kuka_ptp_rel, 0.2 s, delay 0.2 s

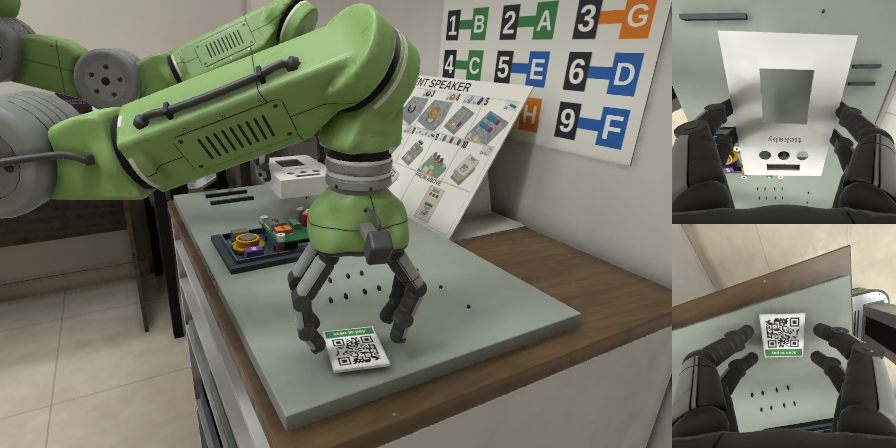R joints 22 -18 65 63 124 143 -66, 449 -347 917, 0 0 -100, -98 22 0, 66, tips 18 -41 147, 18 41 147, -18 41 147, -18 -41 147. L joints -14 1 62 52 117 151 -48, 531 87 971, 0 0 -100, 100 1 0, 104, tips 19 61 147, 18 -59 147, -18 -59 147, -18 61 147. Torso joints 759. Base. Camera 272 -703 1184, 37 85 -36, 92 -40 1

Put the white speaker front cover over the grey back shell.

R: PTP_REL {A1 -0.01, A2 0.05, A3 -0.02, A4 -0.04, A5 -0.01, A6 0.01, A7 0.01}
R: GRIP(66.1)
L: PTP_REL {A1 -2.91, A2 0.17, A3 -2.21, A4 3.13, A5 -3.08, A6 3.32, A7 13.26}
L: GRIP(89.1)
